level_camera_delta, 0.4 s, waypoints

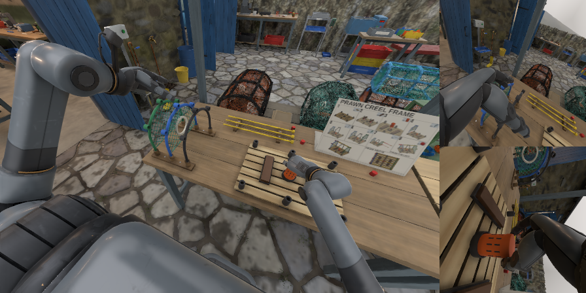R 341 552 382, 42 71 56, -73 -11 68, 31, tips 17 12 123, 26 76 125, 6 45 63, -14 42 57. L -168 220 439, 71 63 32, 45 -6 -89, 96, tips 17 13 122, 29 -106 123, 6 -107 125, -18 -107 121. Base. Camera 659, 0 74 67, 100 0 0

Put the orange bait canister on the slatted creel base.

R500510500500500500485t503517498i499484497m500500500r500499500 L500500500 B500500500
